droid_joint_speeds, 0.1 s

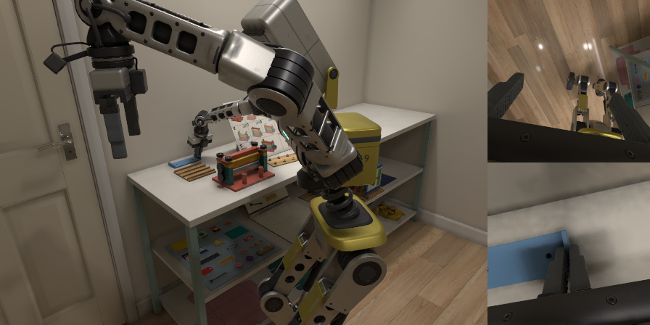R joints 64 81 -81 58 -97 56 37, 399 -702 21, 21 -29 -94, -82 -58 0, 5. L joints -34 146 51 58 129 -112 16, 458 317 442, 0 0 -100, 0 -100 0, 110. Torso joints 369. Base. Camera 308 903 622, -8 -92 -38, -99 10 -5

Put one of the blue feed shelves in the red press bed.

[0.08, 0.08, 0.05, 0.12, -0.05, 0.11, -0.01, 1.00, 0.00, -0.01, 0.00, 0.01, 0.00, 0.00, 0.00, 0.00, 0.001, 0.000, 0.000, 0.00]
